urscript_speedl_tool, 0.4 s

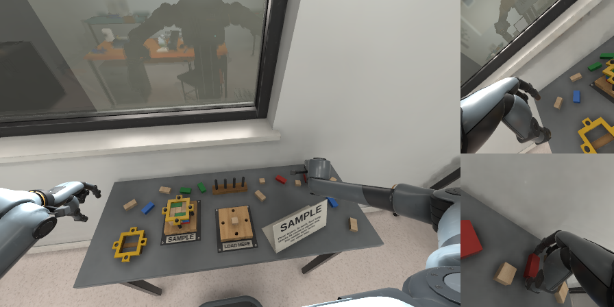R 376 695 509, 22 98 -2, 25 -3 97, 29, tips 17 15 124, 26 77 125, 6 44 75, -13 40 67. L -445 518 266, 1 100 1, 12 1 -99, 41, tips 16 -7 123, 27 -85 125, 6 -44 75, -13 -40 67. Base. Camera 1515, 0 72 69, 100 0 0

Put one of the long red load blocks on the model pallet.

speedl(in_tool([-0.003, 0.000, -0.020, 0.00, 0.00, 0.00]), a=5) # right
rq_move(217) # right
set_thumb([0.001, 0.023, -0.002]) # right
set_index([-0.003, -0.031, -0.006]) # right
set_middle([0.000, 0.000, -0.009]) # right
set_ring([0.000, -0.001, -0.009]) # right
speedl(in_tool([0.000, 0.000, 0.000, 0.00, 0.00, 0.00]), a=5) # left
rq_move(147) # left
set_thumb([0.000, 0.000, 0.000]) # left
set_index([0.000, 0.000, 0.000]) # left
set_middle([0.000, 0.000, 0.000]) # left
set_ring([0.000, 0.000, 0.000]) # left
set_base([0.000, 0.000, 0.000])
